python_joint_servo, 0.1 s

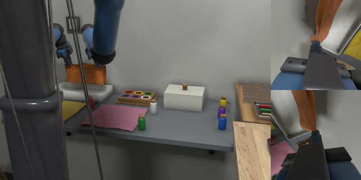R joints -25 26 79 -15 -82 -58, 646 -18 983, 46 -7 -88, 87 -13 47, 3. L joints -5 23 84 2 -79 -94, 672 161 983, 46 -7 -88, -87 13 -47, 2. Torso joints 775. Base. Camera -855 -387 1360, 94 11 -33, 11 -99 -1
right.servo_j([-0.433, 0.457, 1.386, -0.266, -1.430, -1.006])
right.gripper.move(0.003)
left.servo_j([-0.081, 0.402, 1.473, 0.032, -1.387, -1.636])
left.gripper.move(0.002)
torso.move(0.775)
base.move(0.000, 0.000, 0.000)

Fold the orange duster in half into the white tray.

right.servo_j([-0.448, 0.483, 1.309, -0.289, -1.374, -0.959])
right.gripper.move(0.002)
left.servo_j([-0.056, 0.424, 1.405, 0.057, -1.325, -1.689])
left.gripper.move(0.001)
